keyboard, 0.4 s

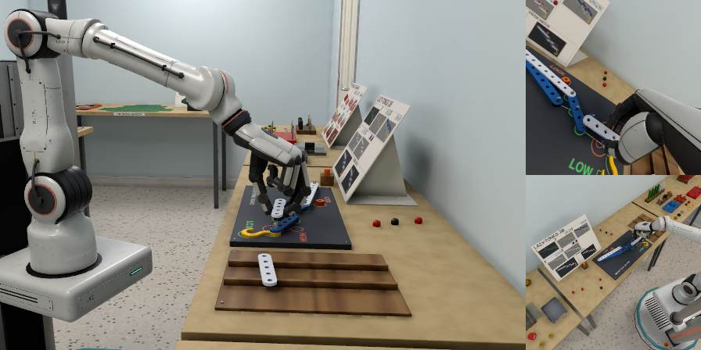R 39 314 1007, 4 100 -1, 99 -4 -9, 19, tips 22 45 177, 34 85 178, 9 85 178, -14 60 80, -31 59 72. Base. Camera 372, 0 24 97, 100 -1 0

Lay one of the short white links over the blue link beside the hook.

> a2 f12 x15
